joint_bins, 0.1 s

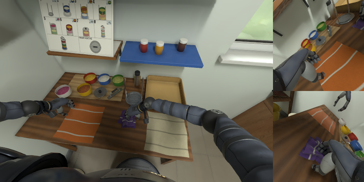R joints 52 12 -94 69 85 -38 -45, 438 79 21, 0 -2 -100, -6 100 -2, 52, tips 15 14 124, 21 82 124, 4 79 125, -13 79 122, -28 81 109. L joints -14 96 -37 104 43 -4 43, 385 487 132, 0 0 -100, -98 20 0, 42, tips 15 -18 124, 21 -75 125, 4 -76 126, -12 -76 122, -27 -78 110. Torso joints 846. Base. Head 8 52. Camera 124 11 751, 61 9 -79, 14 -99 0

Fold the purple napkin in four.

128 128 128 128 128 128 128 134 128 128 128 128 128 128 128 128 128 128 128 128 128 128 128 128 128 128 128 128 128 128 112 128 128 128 128 128 128 128 128 128 128 128 128 128 128 128 128 128 128 128 128 128
